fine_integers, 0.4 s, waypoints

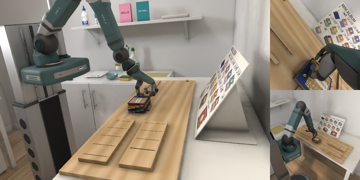R 497 176 55, -3 -6 -100, 91 41 -5, 12, tips 18 28 106, 17 66 108, 7 44 74. Base. Camera 992 -650 414, -53 79 -31, 84 53 -9
49715,17572,5470,16983,26271,-1058,1203,1755,2786,10636,1747,6607,10789,660,4371,7405,0,0,0

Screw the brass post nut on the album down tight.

49892,17579,5669,11327,26655,-2328,1238,1718,2765,10656,1749,6593,10792,660,4375,7421,-3,2,0
